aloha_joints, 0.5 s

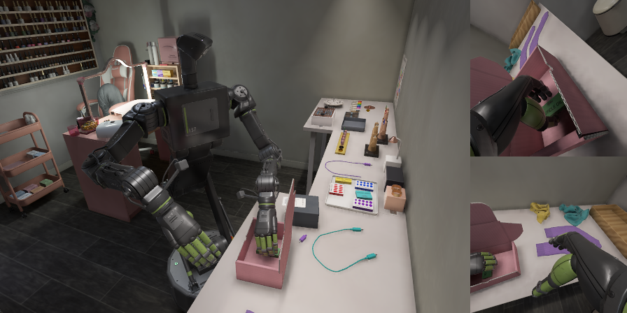R joints 74 45 -58 67 86 -66 23, 638 -262 243, -10 47 -88, 100 5 -9, 96, tips 15 -12 123, 21 106 124, 4 106 125, -13 107 122, -28 104 102. L joints 41 8 -47 76 27 -59 -11, 577 -11 26, 21 11 -97, -64 77 -5, 44, tips 15 -17 125, 21 -76 126, 4 -76 126, -13 -77 122, -28 -79 109. Torso joints 451. Base. Camera 1171 -463 774, -77 44 -46, 52 85 -5
[0.709, 0.138, -0.813, 1.329, 0.478, -1.030, -0.187, 0.46, 0.015, -0.017, 0.125, 0.021, -0.076, 0.126, 0.004, -0.076, 0.126, -0.013, -0.077, 0.122, -0.028, -0.079, 0.109, 1.291, 0.785, -1.008, 1.168, 1.502, -1.146, 0.400, 1.00, 0.015, -0.012, 0.123, 0.021, 0.106, 0.124, 0.004, 0.106, 0.125, -0.013, 0.107, 0.122, -0.028, 0.104, 0.102, 0.451, 0.000, 0.000, 0.000]

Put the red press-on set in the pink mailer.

[0.725, 0.146, -0.804, 1.367, 0.489, -1.075, -0.178, 0.46, 0.015, -0.017, 0.125, 0.021, -0.076, 0.126, 0.004, -0.077, 0.125, -0.013, -0.076, 0.122, -0.028, -0.079, 0.109, 1.291, 0.785, -1.008, 1.168, 1.502, -1.146, 0.400, 1.00, 0.015, -0.012, 0.123, 0.021, 0.106, 0.124, 0.004, 0.106, 0.125, -0.013, 0.107, 0.122, -0.028, 0.104, 0.102, 0.451, 0.000, 0.000, 0.000]
